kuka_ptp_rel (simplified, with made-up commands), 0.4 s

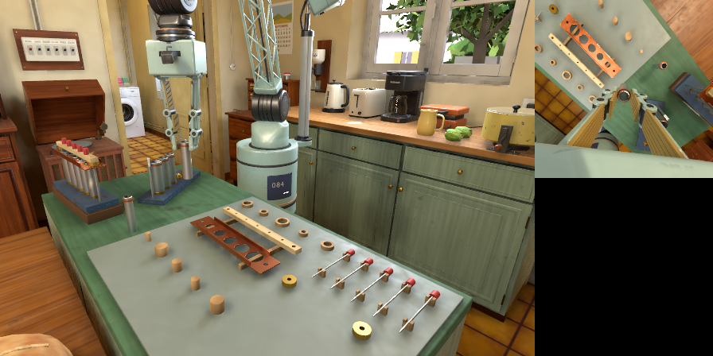R joints 46 20 110 1 49 -11, 487 -475 233, 2 -1 -100, -59 -81 -1, 32. Torso joints 38. Base. Camera 1318 -637 426, -85 41 -34, 44 90 0

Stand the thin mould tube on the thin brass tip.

PTP_REL {A1 6.31, A2 -6.27, A3 6.10, A4 0.09, A5 0.32, A6 -6.14}
GRIP(23.3)
